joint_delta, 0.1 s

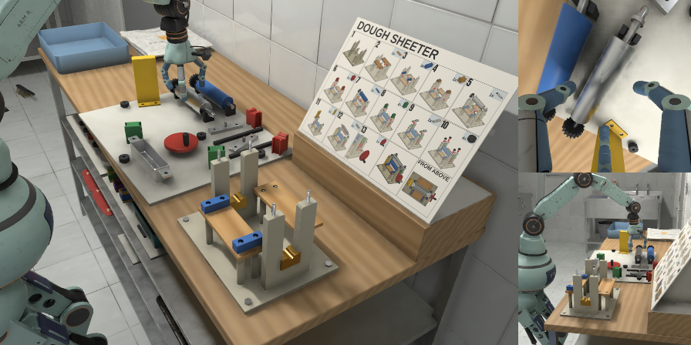R joints -24 37 83 -7 49 -155, 537 231 81, 9 0 -100, -100 -4 -9, 93, tips 0 -55 147, 47 27 147, -47 27 147. Torso joints 280. Base. Camera 13 -978 660, 46 69 -56, 84 -54 2

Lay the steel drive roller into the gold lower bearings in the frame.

R501521507497472503501t500501500i500500500m500500500
